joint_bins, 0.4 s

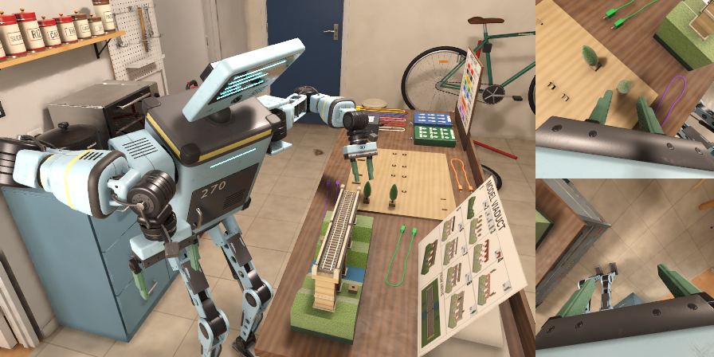R joints 8 122 26 116 119 -81 36, 411 -369 216, 0 0 -100, 0 -100 0, 110. L joints 120 118 -94 135 95 -61 -15, 326 448 97, 43 -25 -87, -50 -87 0, 43. Torso joints 407. Base. Camera 1030 -618 788, -66 57 -48, 67 74 -5

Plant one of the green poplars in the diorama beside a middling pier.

128 128 128 128 128 128 128 255 125 121 121 126 119 137 134 99 128 128 128 128
